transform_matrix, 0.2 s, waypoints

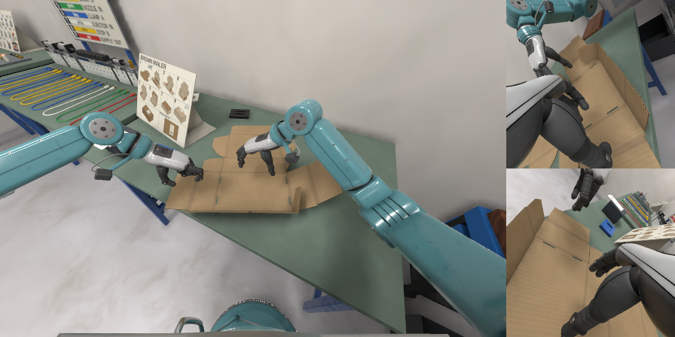R 527 -10 900, 0 -1 -100, 36 93 -1, 91, tips 15 -6 125, 21 99 125, 4 100 125. L 467 197 902, 1 -7 -100, -12 99 -7, 38, tips 15 -8 118, 15 -80 113, 6 -43 74. Base. Head 0 49. Camera 170 0 1302, 66 0 -75, 0 -100 0
right matrix: -0.932 0.363 -0.005 0.527 0.363 0.932 -0.006 -0.010 0.002 -0.007 -1.000 0.900; gripper: 0.091; thumb: 0.015 -0.006 0.125; index: 0.021 0.099 0.125; middle: 0.004 0.100 0.125
left matrix: -0.993 -0.116 0.014 0.467 -0.117 0.991 -0.069 0.197 -0.006 -0.071 -0.997 0.902; gripper: 0.038; thumb: 0.015 -0.008 0.118; index: 0.015 -0.080 0.113; middle: 0.006 -0.043 0.074
base: 0.000 0.000 0.000
head: 0.002 0.849

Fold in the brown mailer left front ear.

right matrix: -0.928 0.371 0.001 0.528 0.371 0.928 -0.003 -0.004 -0.002 -0.003 -1.000 0.839; gripper: 0.090; index: 0.021 0.099 0.126
left matrix: -1.000 0.004 -0.002 0.382 0.004 0.986 -0.167 0.208 0.002 -0.167 -0.986 0.896; gripper: 0.024; thumb: 0.016 -0.019 0.106; index: 0.016 -0.072 0.108; middle: 0.006 -0.044 0.075
